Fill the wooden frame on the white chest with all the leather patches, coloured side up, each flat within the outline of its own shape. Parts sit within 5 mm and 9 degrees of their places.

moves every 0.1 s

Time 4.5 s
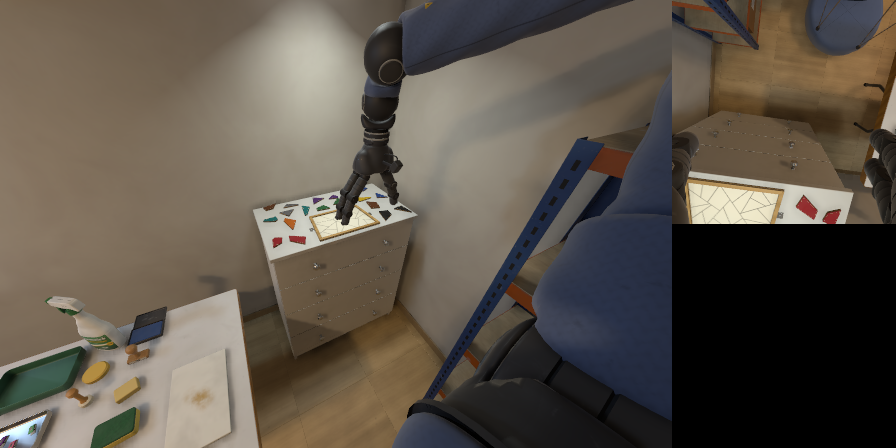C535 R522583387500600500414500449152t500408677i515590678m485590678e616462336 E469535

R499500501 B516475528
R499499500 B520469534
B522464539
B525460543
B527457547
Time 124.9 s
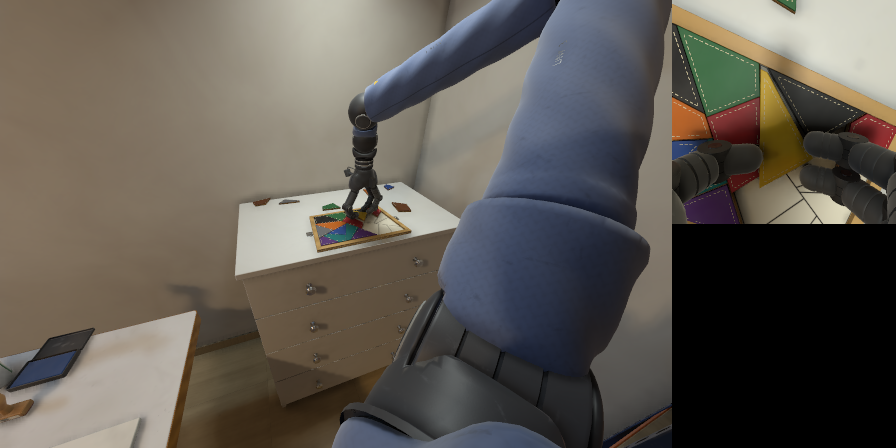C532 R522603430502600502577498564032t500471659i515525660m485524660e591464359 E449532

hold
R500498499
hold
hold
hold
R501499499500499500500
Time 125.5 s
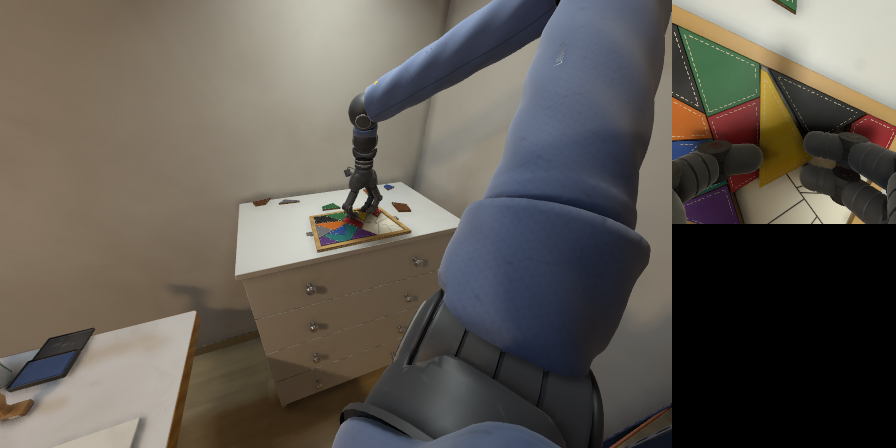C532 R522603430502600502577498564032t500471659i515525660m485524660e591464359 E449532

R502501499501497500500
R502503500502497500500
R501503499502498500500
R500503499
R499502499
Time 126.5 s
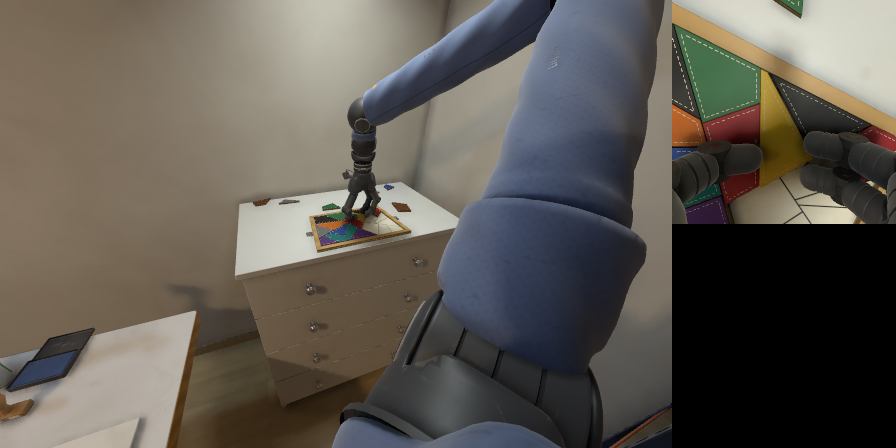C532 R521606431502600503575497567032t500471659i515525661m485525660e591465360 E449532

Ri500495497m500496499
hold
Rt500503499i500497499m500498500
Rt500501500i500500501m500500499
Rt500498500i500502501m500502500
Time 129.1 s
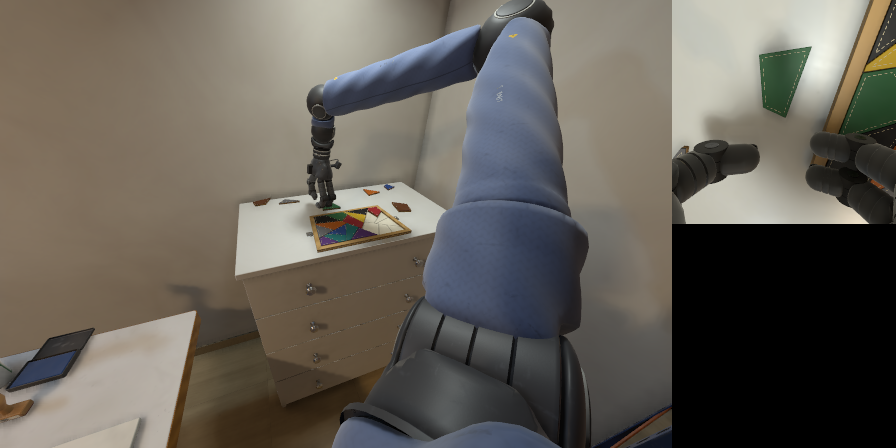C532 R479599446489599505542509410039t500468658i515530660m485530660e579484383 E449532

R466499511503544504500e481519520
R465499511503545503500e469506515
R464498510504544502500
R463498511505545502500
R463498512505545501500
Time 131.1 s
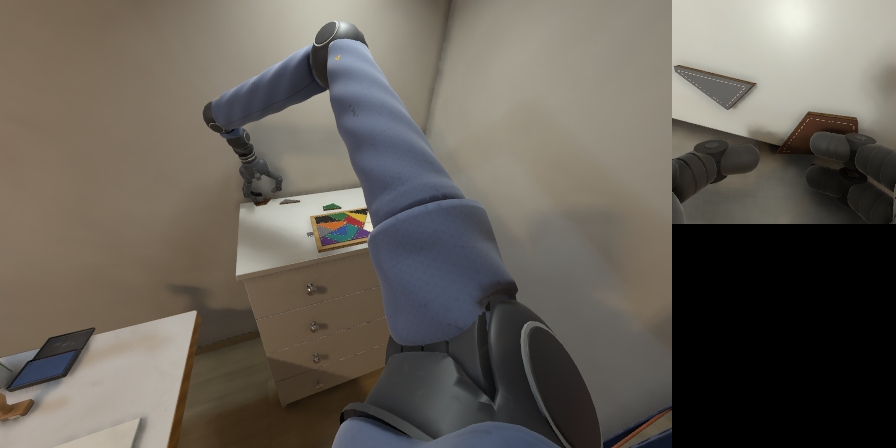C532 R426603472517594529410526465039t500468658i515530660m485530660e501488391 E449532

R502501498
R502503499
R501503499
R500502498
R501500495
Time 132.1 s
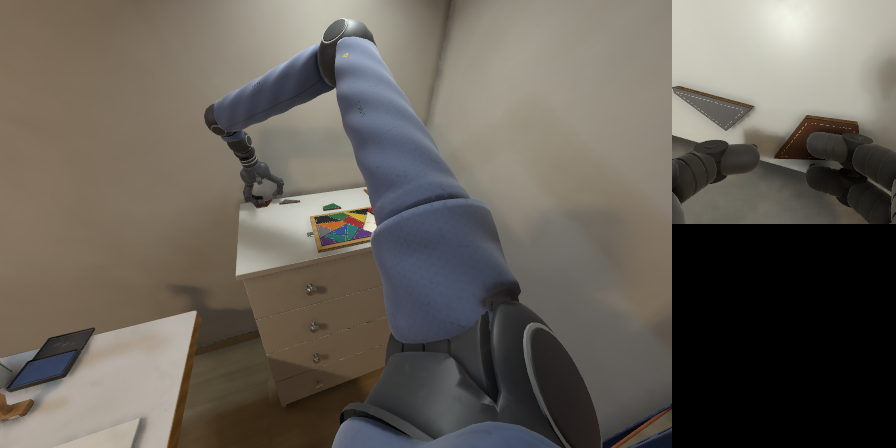C532 R428605467516594529410526465038t500468659i515528659m485530660e505487392 E449532

R502499493i500504502
R501500496
Ri500504502
R501499498
R501495498i500505502
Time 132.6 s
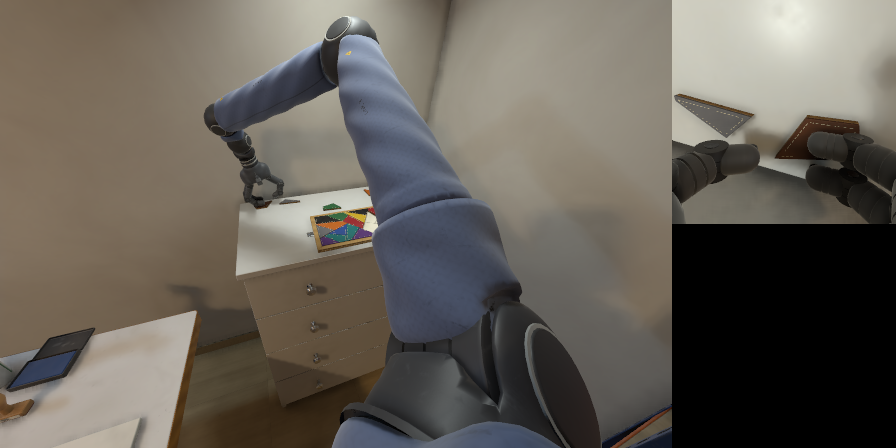C532 R428605465516594529410526465038t500468659i515528660m485530660e506487392 E449532

R501490498
Ri500502501
Ri500499499
R500497499i500498499
hold
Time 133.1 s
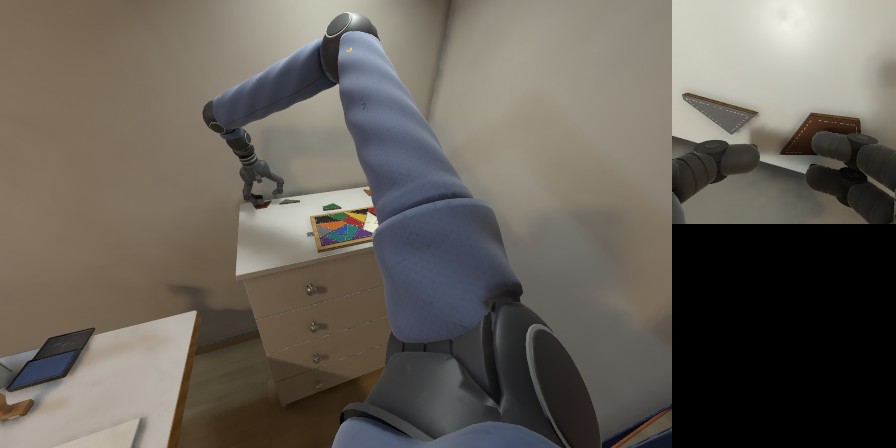C532 R429602465517594529410526465040t500468658i515532661m485530660e506485391 E449532

Ri500498499
hold
R497499496497506503500t500495500i500504500m500505500
R492500491491517507500
R489503486486526512500
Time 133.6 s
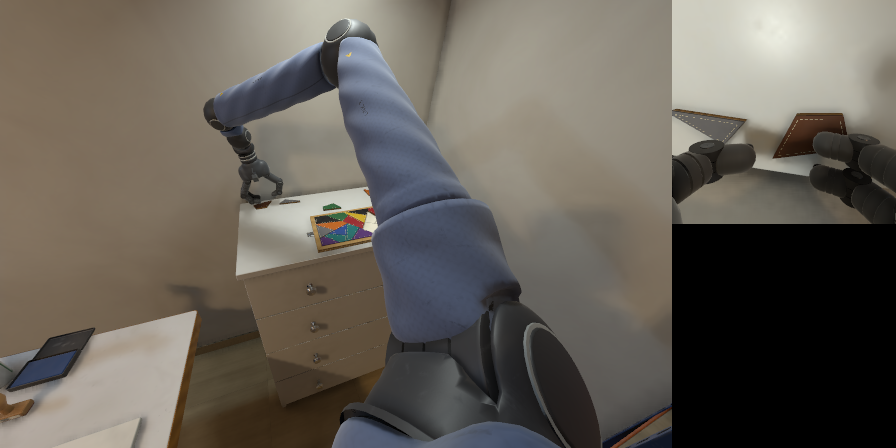C532 R426603463514597518404518478047t500464659i515534660m485534660e506487392 E449532

R487505484484531516500
R490505486487527515500
R494503491492517510500e515513509
R496501494497507505500e505504502
R498498496499502502500
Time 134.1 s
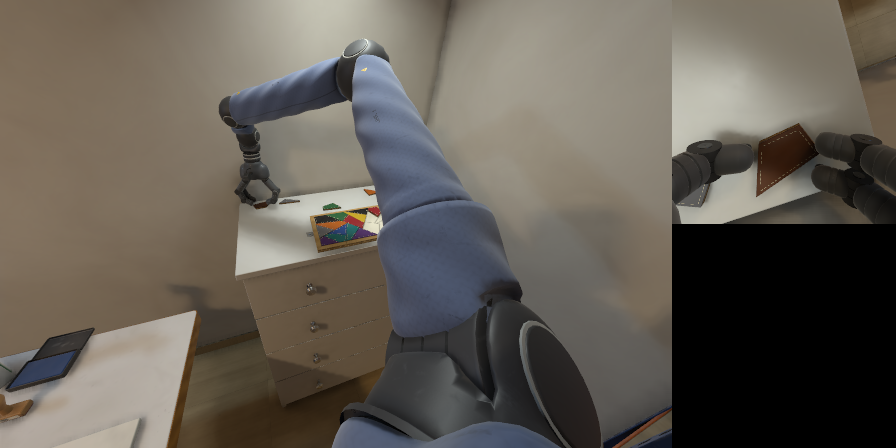C532 R422605457499600501400499510049t500464658i515535660m485535660e514494397 E449532

hold
hold
hold
hold
R500503498
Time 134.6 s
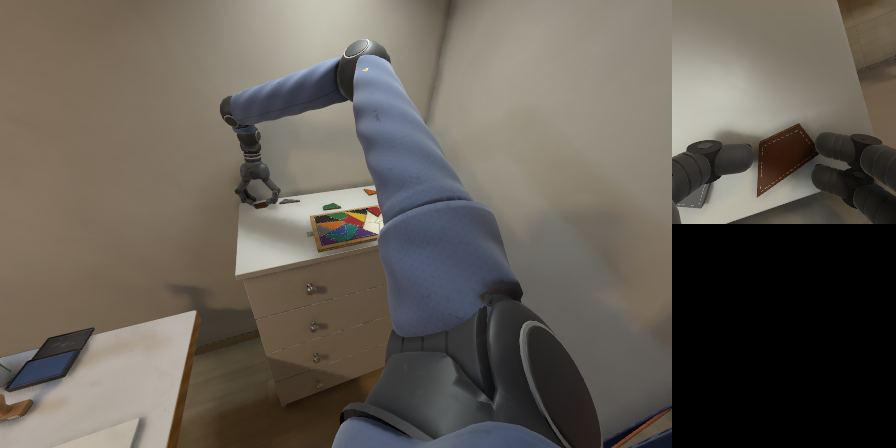C532 R422605457498600500401498510049t500464658i515535660m485535660e514494397 E449532

R499506498
R500505499
hold
hold
hold
Rt500505500i500495500m500495500
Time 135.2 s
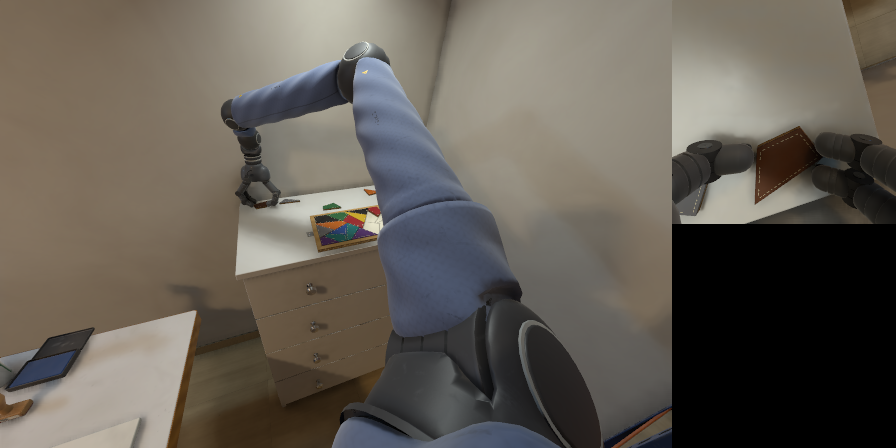C532 R422607457498600500401498510049t500464658i515535660m485535660e514495398 E449532

hold
Ri500495500m500495500
Ri500499500m500499500
Rt500503499i500498499m500499499
Rt500505498i500497498m500497498
Rt500506498i500496498m500496498
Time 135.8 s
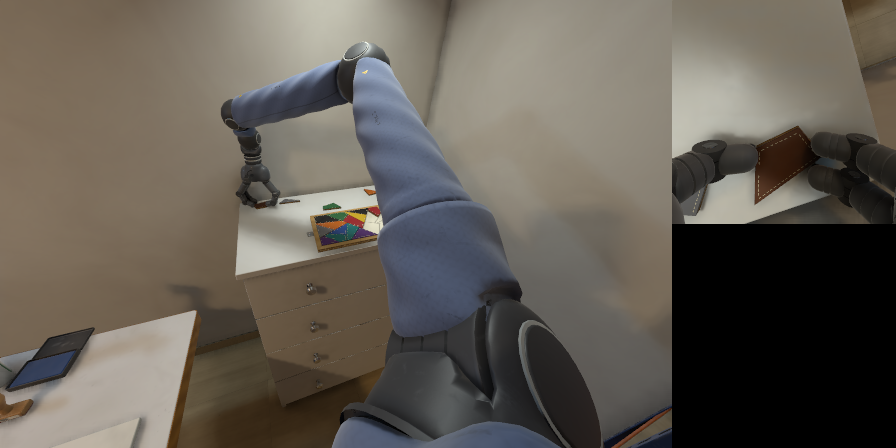C532 R422607457498600500401498510042t500467659i515531661m485531660e514495398 E449532

hold
R500495498
R500489498
R506484497
R517483494500497500500
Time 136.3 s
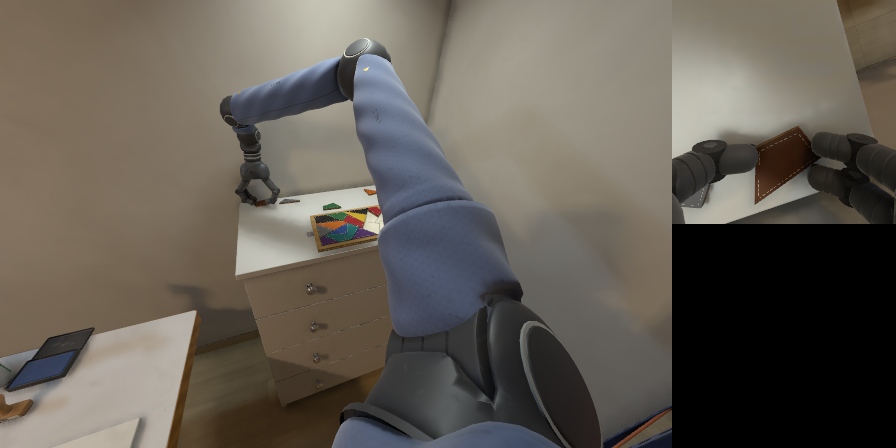C532 R423604457498600501400498510042t500467659i515531660m485531660e516494397 E449532

R535485490500494500500
R552488486500491500500
R563492483500489500500
R566495482500488499500e564504499
R565498482500488499500
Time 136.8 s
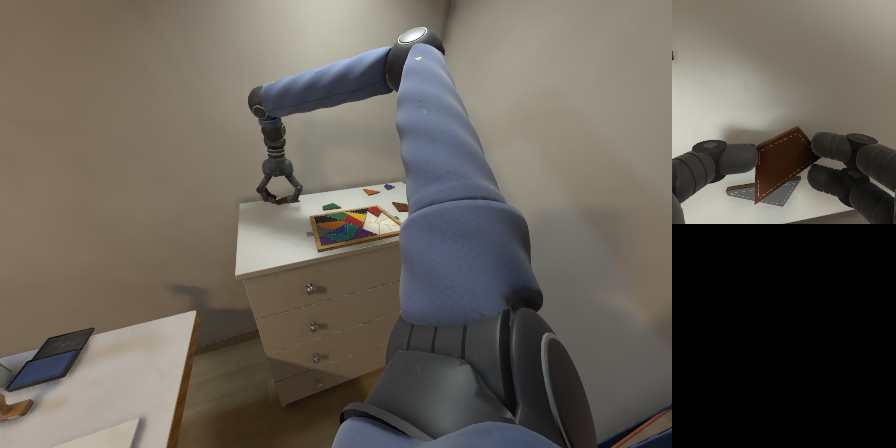C532 R449600450498600501400498493042t500467659i515531660m485531660e545491396 E449532

R564499482499489499500
R564498482499489499500
R565498482499488499500
R558498484499489499500
R547499487500492499500e543522494
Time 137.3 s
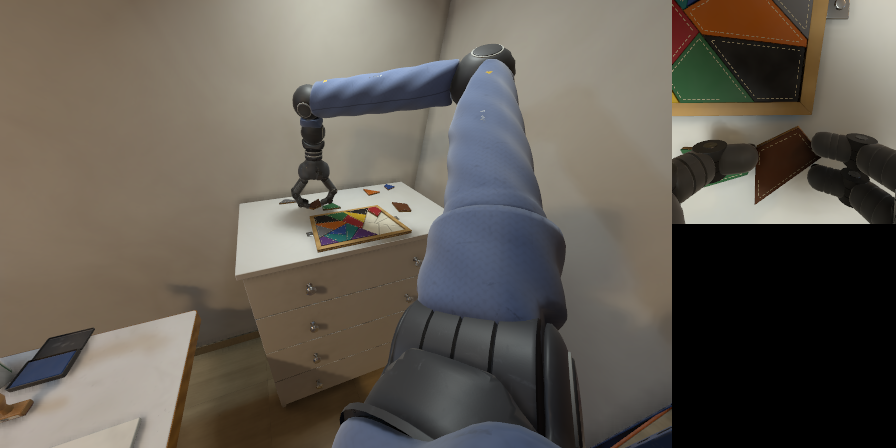C532 R481600442497600500404497472042t500467659i515531660m485531660e579498391 E449532

R538499489500494498500
R536499490500494498500
R535497490500494498500e527507489
R534497490500494499500e523498486
R533497490499494499500e523495484
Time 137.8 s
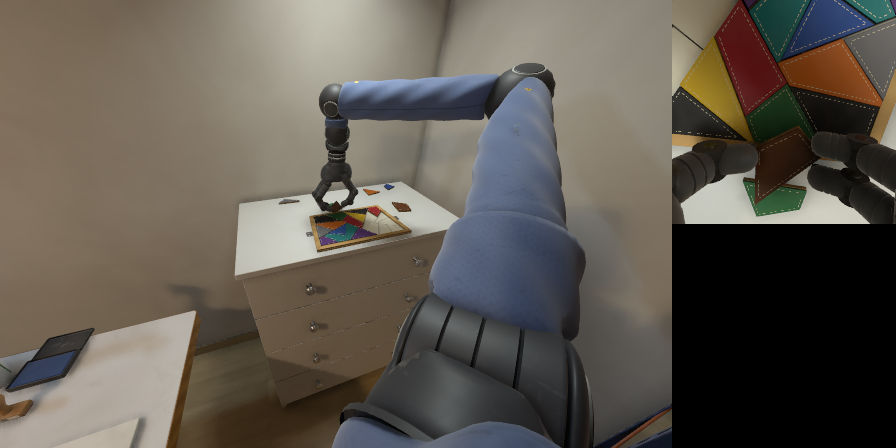C532 R500600437498600500408498461042t500467659i515531660m485531660e597505386 E449532

R532498491499494499500e522498485
R532499491500495499500e522495483
R532499491500495499500e520488480
R532499491500494499500e518480476
R531499490500494499500e515475474
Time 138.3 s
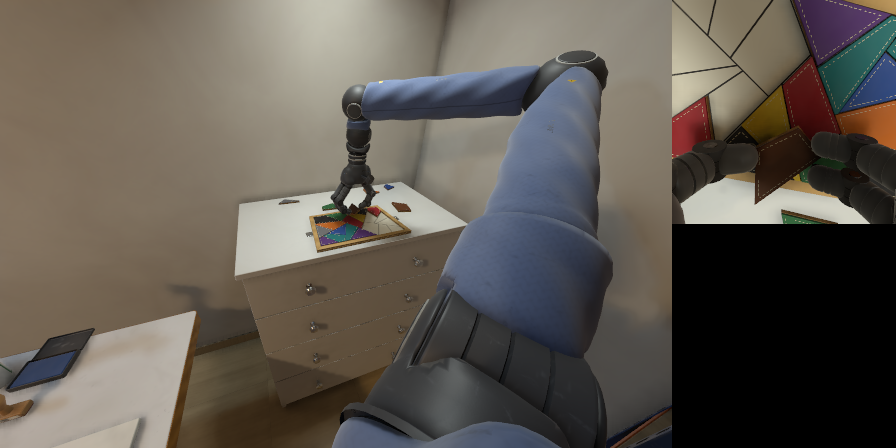C532 R515600433498600499412498453042t500467659i515531660m485531660e609500375 E449532

R532500490500494499500e513471471
R534504490500494500500e509466468
R529506491500495500500e506472474
R518503494e504488487
R507501497
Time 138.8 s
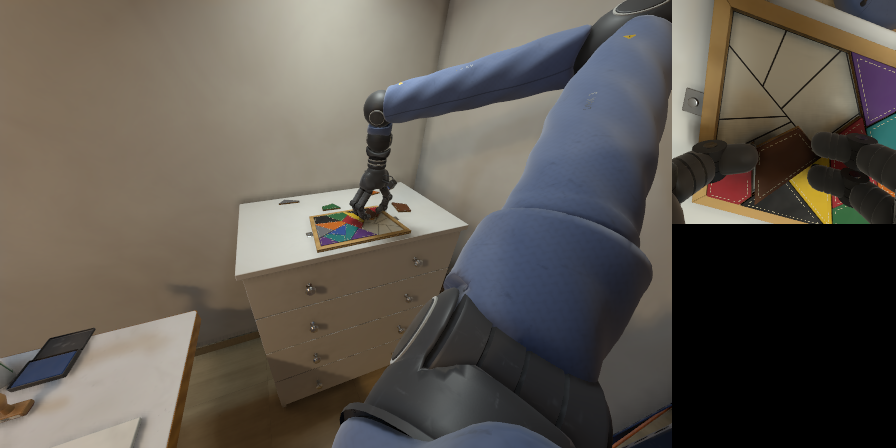C532 R531603429499600499417499444042t500467659i515532660m485531660e614486362 E449532

R502500499
R500499499
hold
hold
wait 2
R500500499
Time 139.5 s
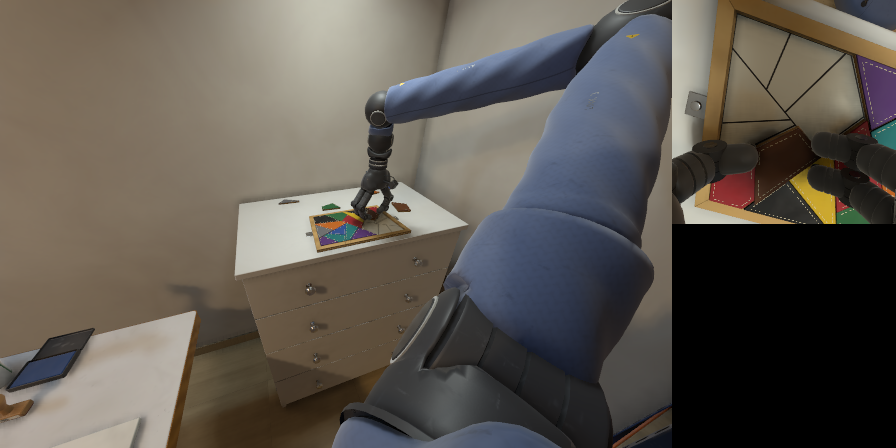C532 R531603429499600499417499444042t500467659i515532660m485531660e614486361 E449532

R499502499501500499500
R499503499
R499503499
R500502499
R500501500
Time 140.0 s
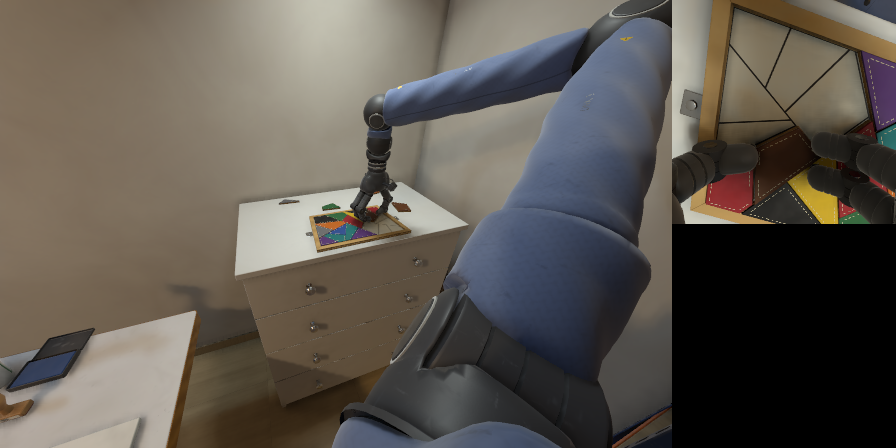C532 R531605429500600500417500444042t500467659i515532660m485531660e614487362 E449532

R500499501
R499498502
R499498501t500507497i500496499
hold
hold
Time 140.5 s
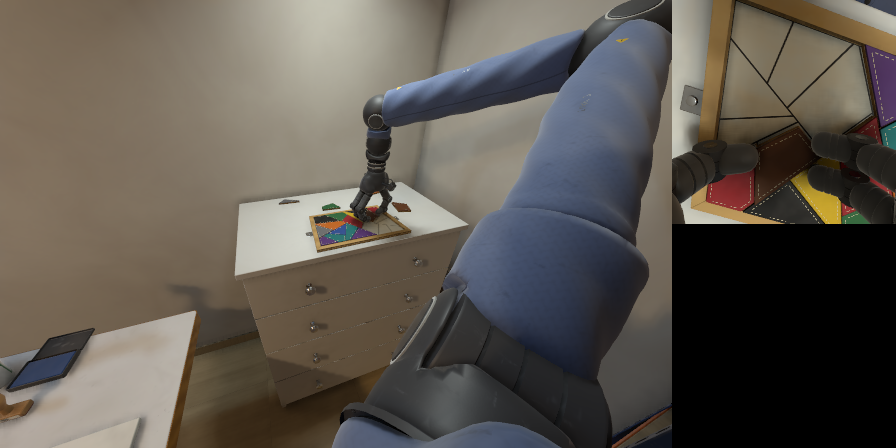C532 R531606430500600500417500444042t500467659i515532660m485531660e613487363 E449532

Rt500505498i500497499m500497499
Rt500502500i500499500m500499500
R500498499t500499500i500501500m500501500
Rt500497500i500502500m500502500
Rt500496500i500504501m500504501
Ri500503500m500503500
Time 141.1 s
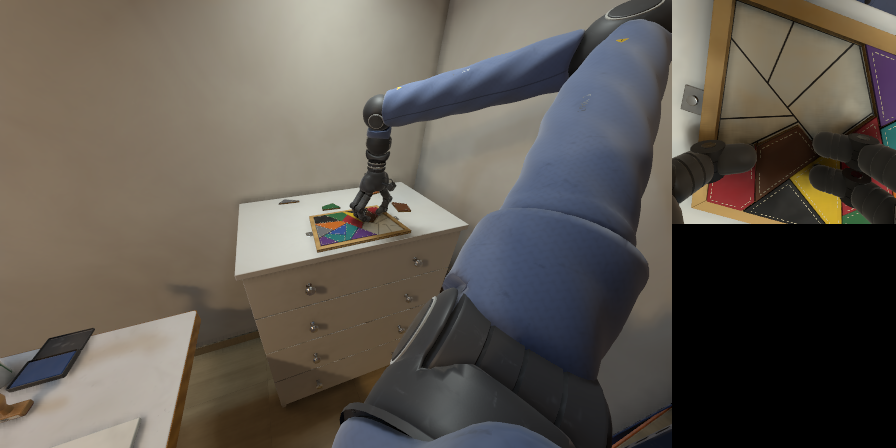C532 R531606430500600500417500444046t500465659i515533661m485533661e613487363 E449532

Ri500501500
hold
R500497499
R500494498
R500491498
R500492498
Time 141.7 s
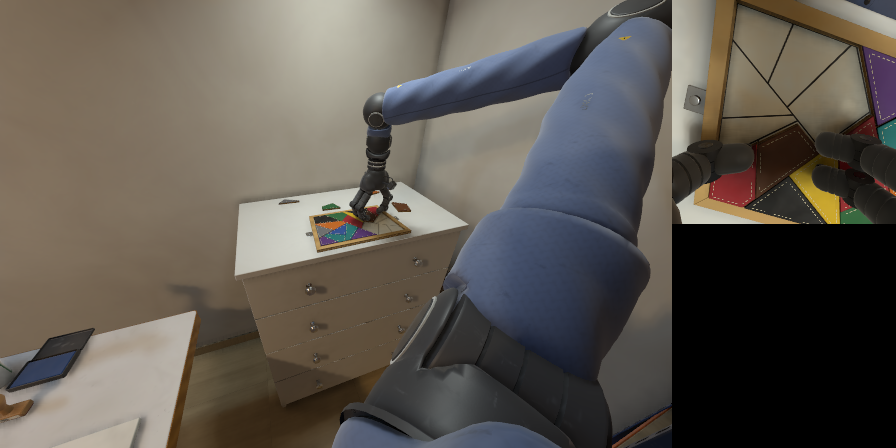C532 R531604430500600500417500444049t500464659i515535661m485535661e613486362 E449532

hold
hold
hold
R489492504500507500500t500505499i500495499m500495499e482485503
R477486508500513499500e469478508
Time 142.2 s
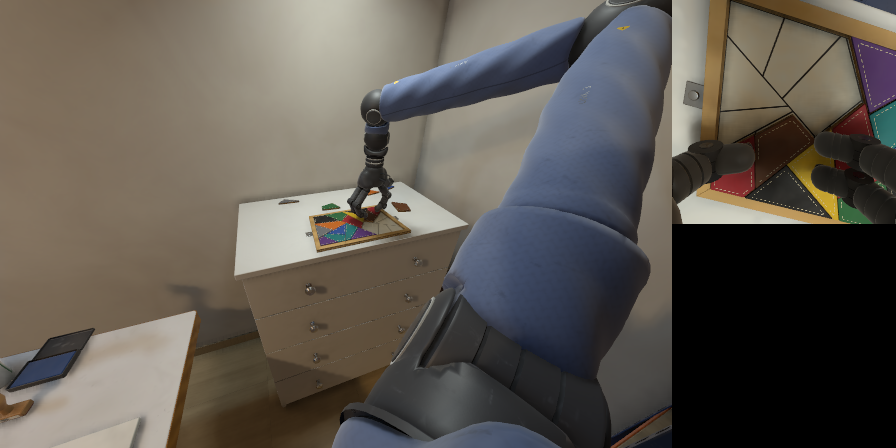C532 R528601432500600500414500450045t500466659i515533660m485533660e610483362 E449532

R466488511501518498500t500504500m500495500e465488519
R461494514501521498500i500499500m500499500
R460497516501522498500t500503500i500499500m500499500
R460498515501522499500i500497500m500497500
R459498514501522499500t500501500i500499500m500499500e458497522
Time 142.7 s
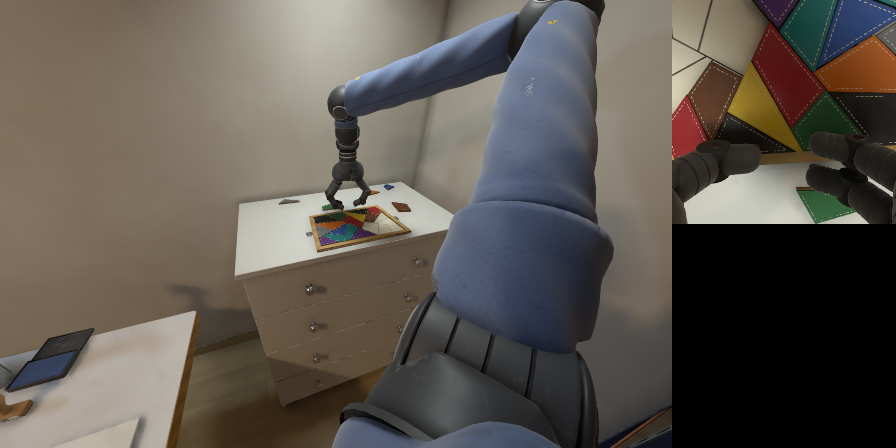C532 R508600440504600500401504486036t500470658i515529660m485529660e590479374 E449532

R459497514501521499500t500502499i500497499m500497499e452492518
R458497515501522498500t500499500i500499500m500499500e450494519
R457498516501523498500t500501499i500498499m500498499e451501521
R456499518500524499500t500499500i500500501m500500501e450505521
R454499518500525499500t500502500i500498500m500499500
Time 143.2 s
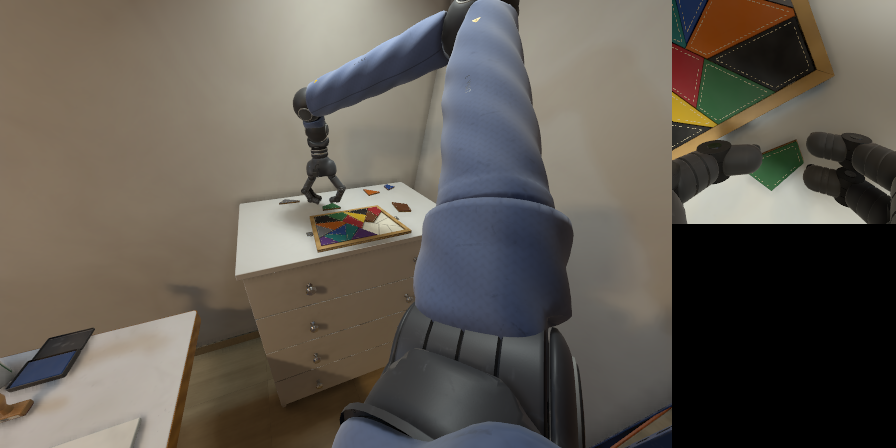C532 R488599448508600498403508524034t500471658i515527659m485527659e563476383 E449532

R451498518500527499500t500500501i500500501m500500501
R450500518500527498500
R449504519499527498500
R451506519499526499500
R459507516499523500500
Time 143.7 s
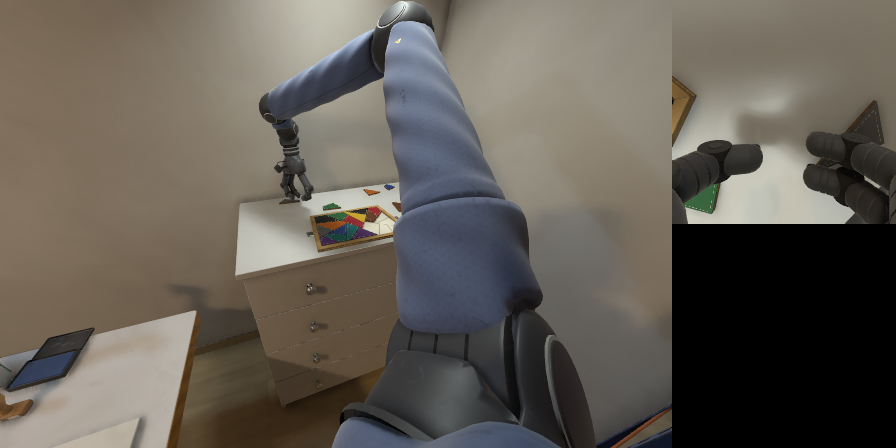C532 R462601459510599491427513567034t500471659i515527660m485527660e532481391 E449532

R469506512500518500500
R481504507500511500500
R491502502501505500500
hold
hold
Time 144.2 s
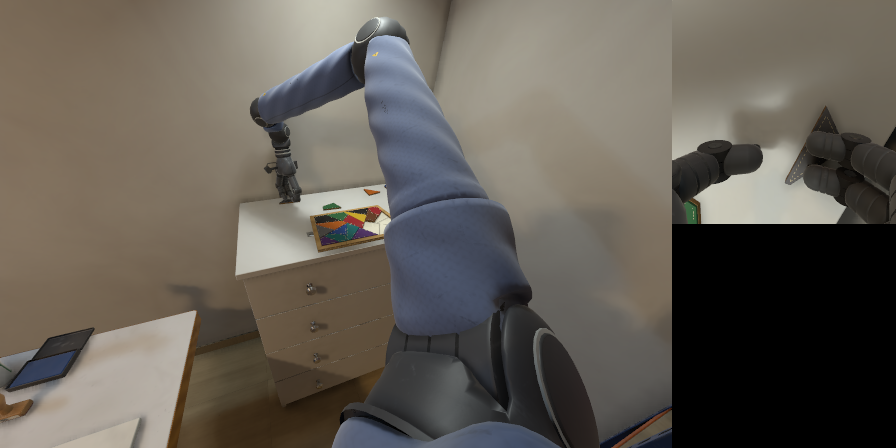C532 R453604462509599489441514579034t500471659i515527660m485527660e522486394 E449532

R500498499500500501500
hold
R500499499
R500501498
R499504497
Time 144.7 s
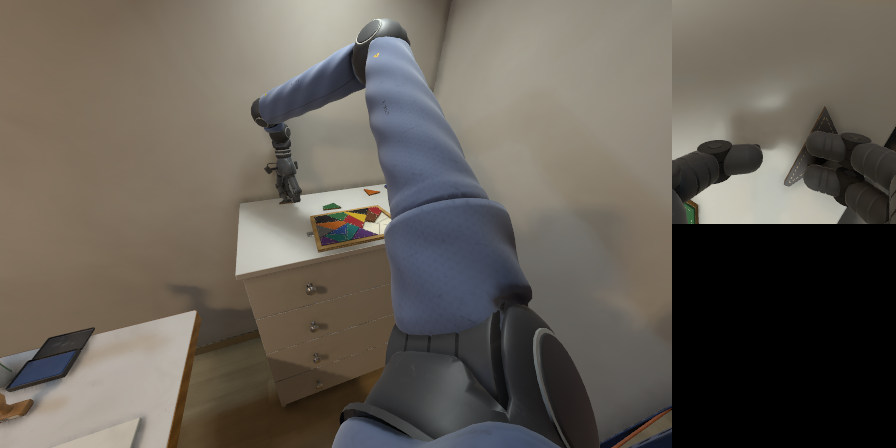C532 R453605463508599489441514579034t500471659i515527660m485527660e522487394 E449532

R499504497
R501502498
R503500497
R506499494
R509499491
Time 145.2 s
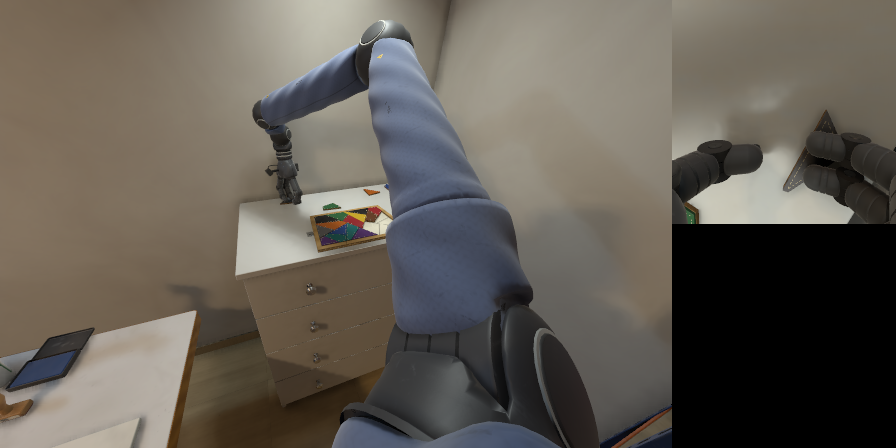C532 R454606461508599490441513579034t500471659i515527660m485527660e524487395 E449532

R512499490
R513499489
R512499489i500501500
R510499491
R507499493
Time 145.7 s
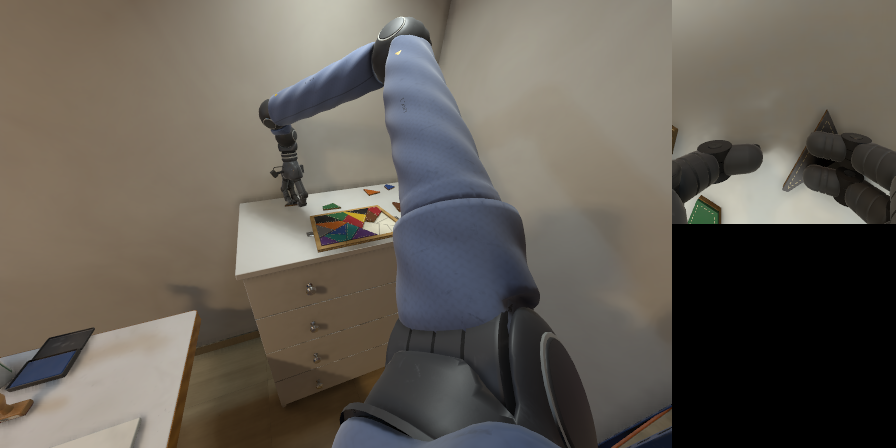C532 R459606457508599490441513579034t500471659i515527660m485527660e532486394 E449532

R504499495
R502499497
Rm500501500
R500497499
R500493499
R500489498
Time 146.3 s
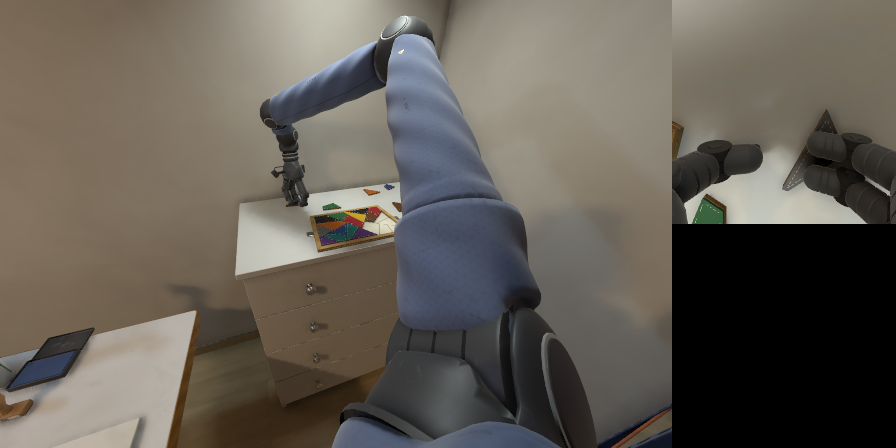C532 R460606456508599489441513579034t500471659i515528660m485528660e534486394 E449532

R500491498
hold
hold
R500492499500492500500t500501500i500499500m500499500
R499486500501482500500t500502499
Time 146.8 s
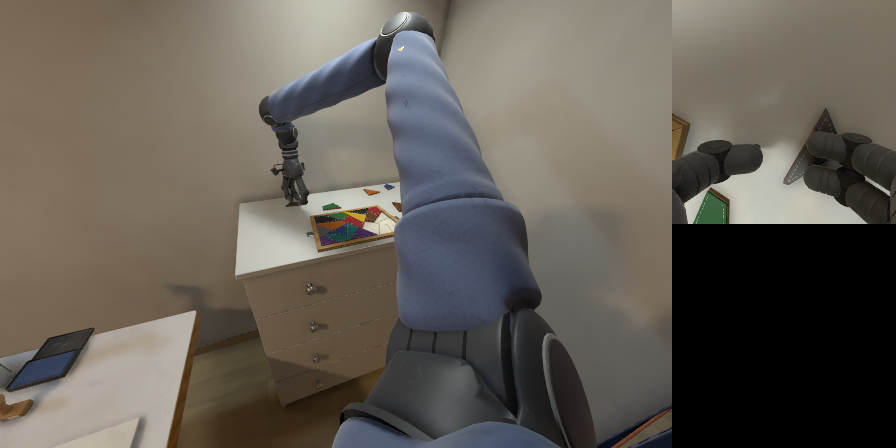C532 R460603456509599489437514577034t500471659i515528660m485528660e533484393 E449532

R496487500502469501500t500501500i500499500m500500501
R495493500502460502500t500502499i500499499m500499499
R496497502501455503500t500500501i500499500m500499500e497498499
R496498502501454503500e501500500
R497500502501454503500t500499500e505505504
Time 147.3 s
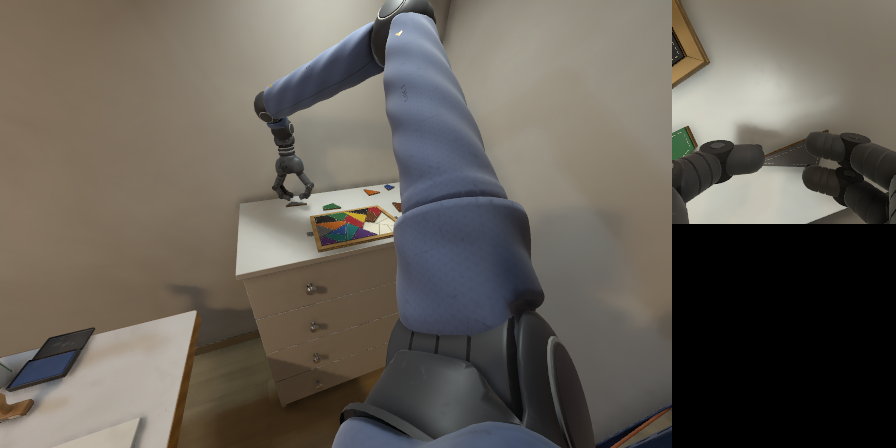C532 R458600458509600498402510517032t500472659i515526660m485527660e531478389 E449532

R496498501500454503500e505504503
R496498502500454502500e502499500
R496497502500454502500
R496497502499454503500
R496498502498454503500
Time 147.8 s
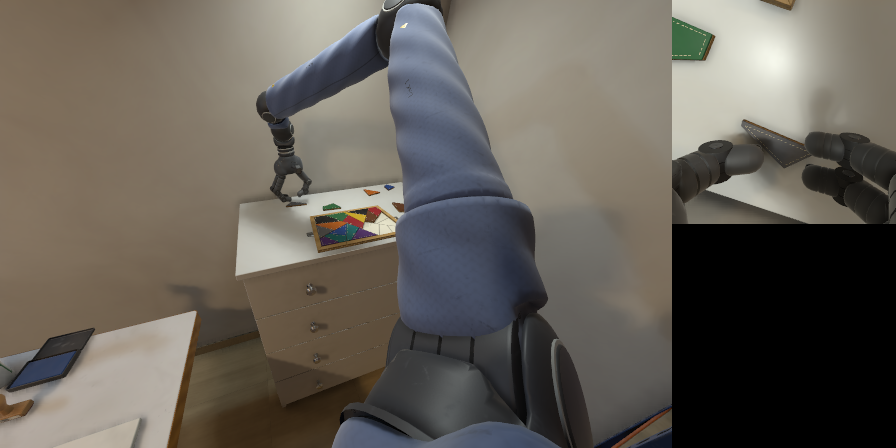C532 R456600460504600503422505438032t500472658i515526660m485526660e533476387 E449532

R496499503498454502500
R496499503499455501500
R496503502498455501500
R496507502498456501500
R497510502498462501500e489509506
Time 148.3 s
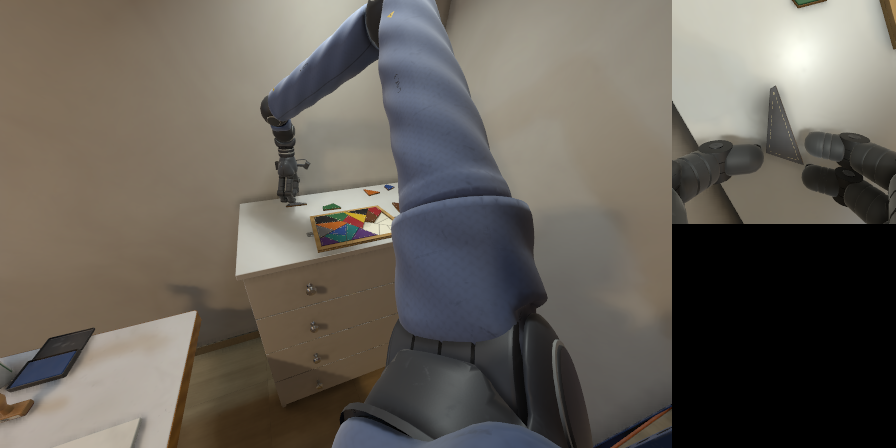C532 R453603462501600500493500400032t500472658i515526660m485526660e526471384 E449532

R497508501499471501500e498516512
R499506500499483500500e502517513
R500503499500492500500e501513509
hold
hold
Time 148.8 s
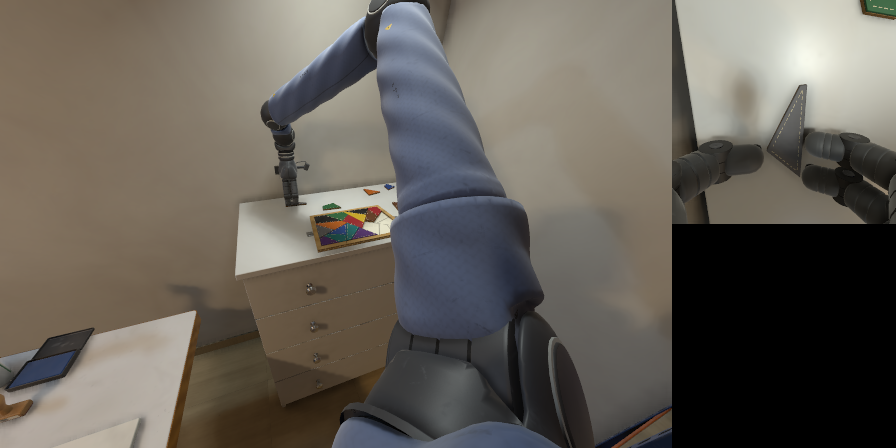C532 R453606462501600499523499403032t500472658i515526660m485526660e527476387 E449532

hold
hold
R500502499e499509507
R500505499e501512509
Re500511508
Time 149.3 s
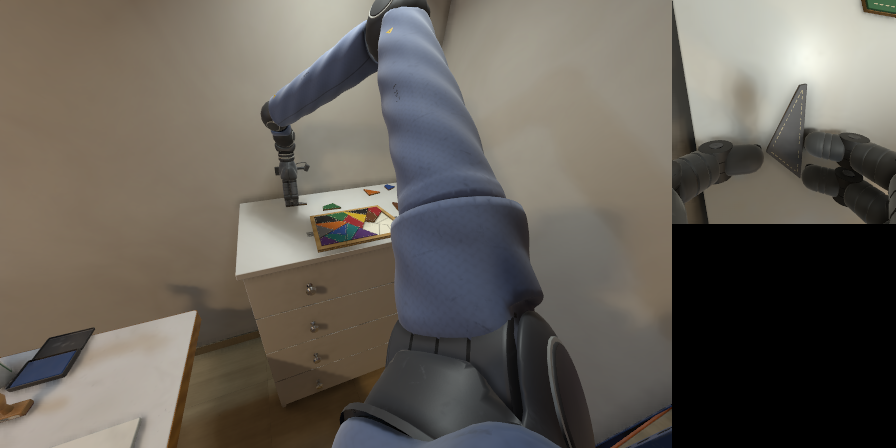C532 R453607463501600499523499403032t500472658i515526660m485526660e528477388 E449532

R501500499
hold
hold
Rt500504500i500496500m500496500
Rt500505500i500495500m500495500
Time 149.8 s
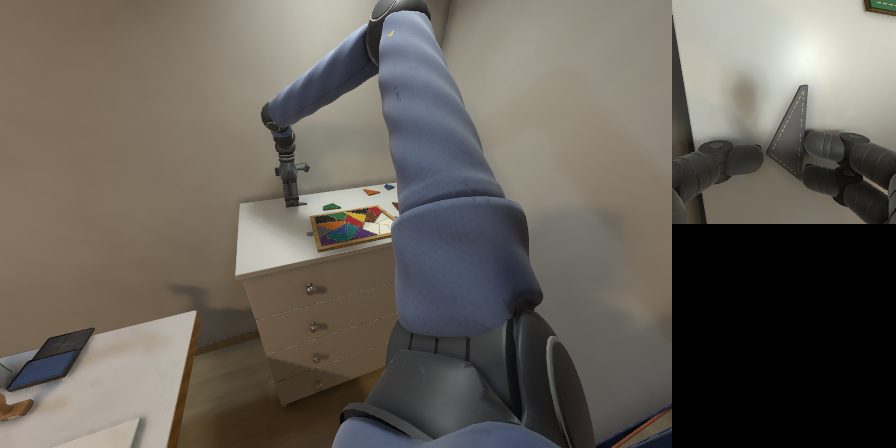C532 R453608463501600499523499403031t500472658i515525660m485526660e528478389 E449532

Ri500495500m500495500e500509506
Rt500503500i500495500m500495500
Rt500500499i500499499m500499499
Rt500502498i500498498m500498498
R500497498t500504497i500497498m500497498
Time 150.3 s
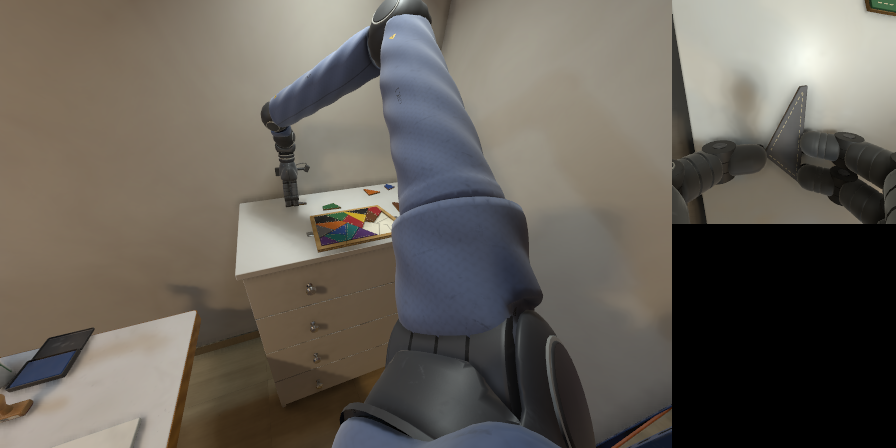C532 R453608463501600499523499403026t500474659i515522660m485522660e529479390 E449532

R500492498
R502487498500501500500t500505498i500496499m500496499
R511483495500508500500
R524484491500517500500
R542486487500529500500t500506498
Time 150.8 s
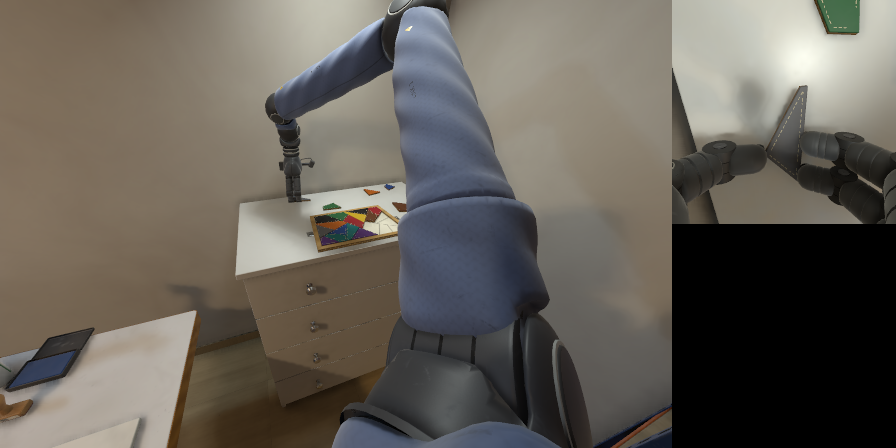C532 R458602461500600499511499401026t500474659i515522660m485522660e536477388 E449532

R555490482500538500500
R561494480500542500500
R561497480499543500500
R558498481499542499500
R555499482499539499500
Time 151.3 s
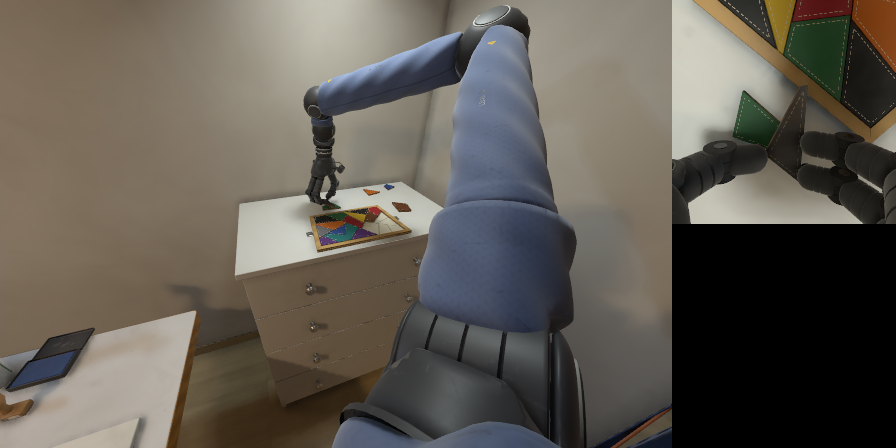C532 R490600451498600500435499424025t500475659i515523660m485523660e573485386 E449532

R548498483499535499500
R543498485499531499500
R540498486499528498500
R539499487499527498500e529505486
R539499487499527499500e523489479
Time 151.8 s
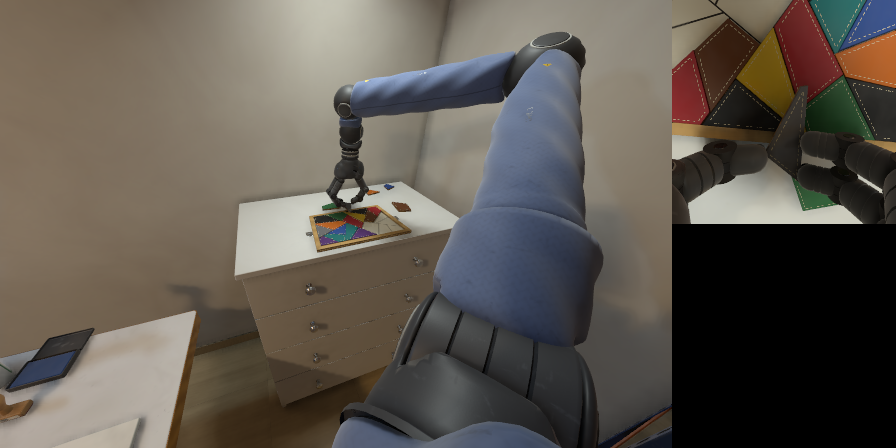C532 R511600444498600500405498468025t500475659i515523660m485523660e597495380 E449532

R539497487500527499500e519478473
R542497485500530499500e517474469
R549499483500535499500e516467462
R553501483500537499500e515467460
R548503484500533500500e518483469
